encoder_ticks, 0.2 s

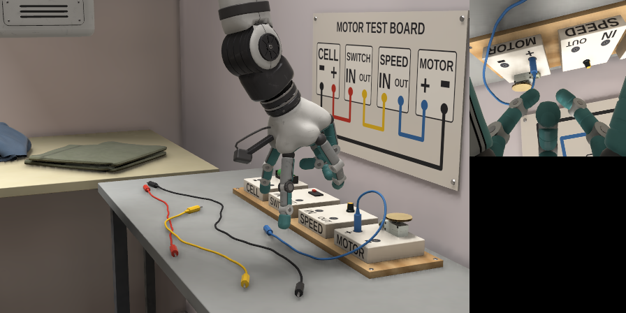R joints 45 52 116 -66 -28 -1, 499 -284 126, 56 5 -83, 75 41 53, 93, tips 0 -125 123, 111 -36 129, 11 15 147, 13 -17 93, -17 -6 147. Torso joints 872. Base. Camera -40 -1259 383, 35 92 -20, 93 -36 -1
2558,2644,3372,1300,1728,2033,93,0,-125,123,111,-36,129,11,15,147,13,-17,93,-17,-6,147,872,0,0,2048

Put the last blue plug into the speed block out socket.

2582,2655,3374,1216,1681,2234,93,0,-124,123,112,-36,129,11,14,147,13,-17,93,-17,-6,147,872,0,0,2048
